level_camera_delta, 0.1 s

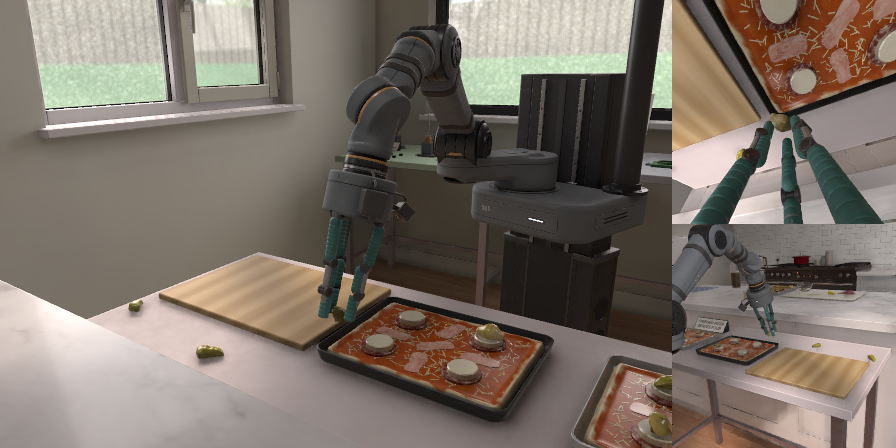R -8 337 727, -23 95 -21, 94 16 -29, 30. Base. Camera 421, -1 28 96, 100 2 0

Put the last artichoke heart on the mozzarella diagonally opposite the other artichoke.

R534500500499533503494 B500500500
